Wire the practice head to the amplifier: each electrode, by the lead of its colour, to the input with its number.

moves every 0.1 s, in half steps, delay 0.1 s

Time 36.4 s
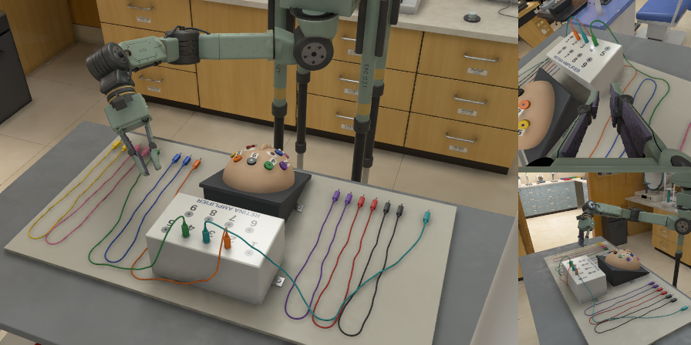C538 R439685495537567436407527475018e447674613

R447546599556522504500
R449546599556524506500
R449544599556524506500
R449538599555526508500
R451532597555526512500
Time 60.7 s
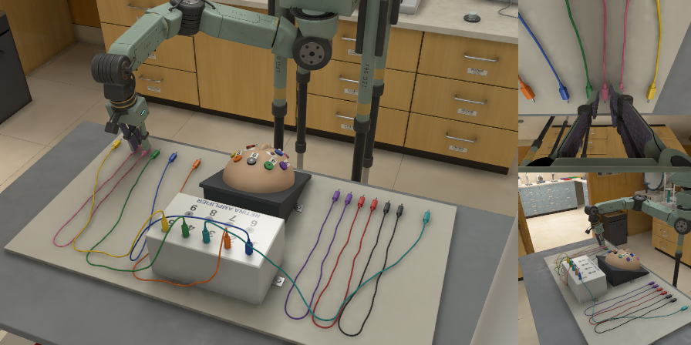C538 R423710550509597521408500539018e450653621

R500524500
R500522500
R500518500
R500512500
R500506500
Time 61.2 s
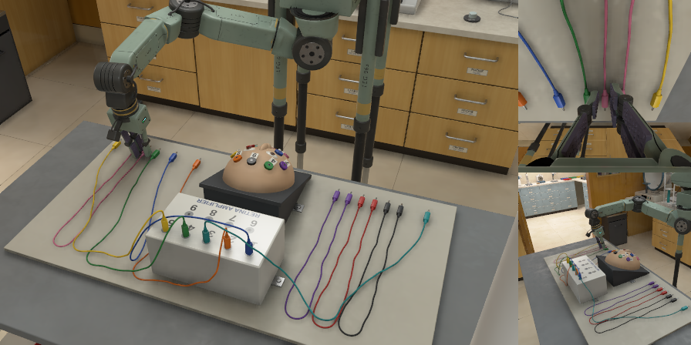C538 R423715550509597522408500538018e450656621

R500504500
R500504500500498500482
hold
hold
hold
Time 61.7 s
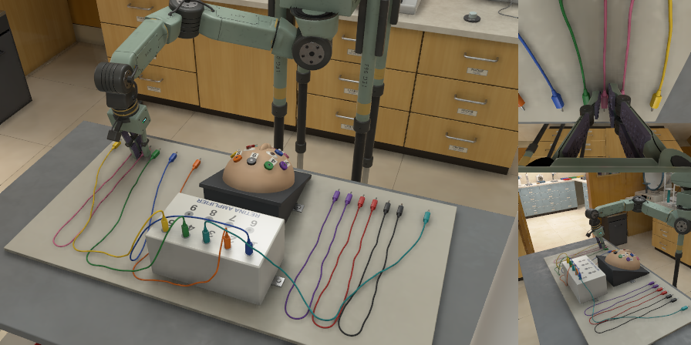C538 R423716550508597521407499537012e449656621

hold
hold
hold
hold
R502494496
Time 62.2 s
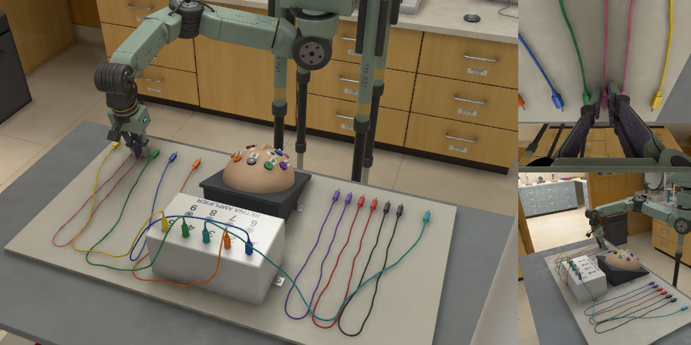C538 R423716550508597522407499537011e450656621

R503484492
R506468481
R512458465498500498500
R518454440492498497500
R525452418486496497500
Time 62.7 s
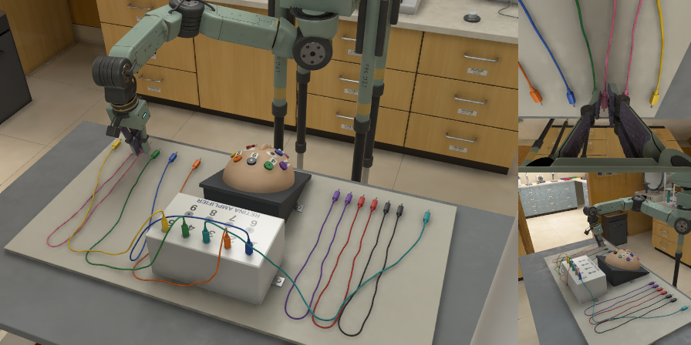C538 R425709544509597520407501537011e450654618

R530452403475492493500
R531452395461490490500
R526448392455488487500
R522442392453484489500
R515438393451484491500
